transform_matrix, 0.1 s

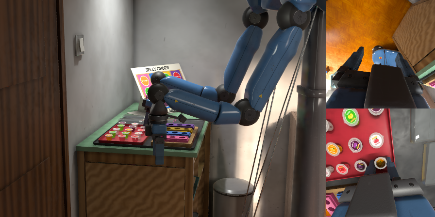R 544 -368 39, 23 -7 -97, -28 -96 0, 34. L 545 224 57, 0 0 -100, 0 -100 0, 94. Base. Camera 680 1712 524, -10 -98 -19, -99 10 1
right matrix: 0.933 -0.275 0.232 0.544 -0.267 -0.961 -0.068 -0.368 0.242 0.001 -0.970 0.039; gripper: 0.034
left matrix: 1.000 0.000 0.000 0.545 0.000 -1.000 0.000 0.224 0.000 0.000 -1.000 0.057; gripper: 0.094
base: 0.000 0.000 0.000

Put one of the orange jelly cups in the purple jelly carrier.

right matrix: 0.933 -0.275 0.233 0.544 -0.267 -0.961 -0.068 -0.368 0.243 0.001 -0.970 0.046; gripper: 0.000
